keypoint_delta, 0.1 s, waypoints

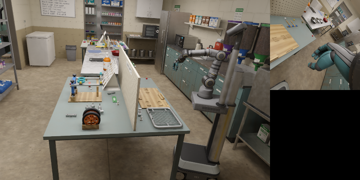R 452 536 1905, 0 100 0, -34 0 94, 22, tips 13 22 104, 18 57 105, 4 56 105. Base. Camera 831, 3 38 92, 100 -8 0

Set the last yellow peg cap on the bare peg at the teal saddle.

R500500499502500497499500505t500499501i500499500m500500501 B549421548
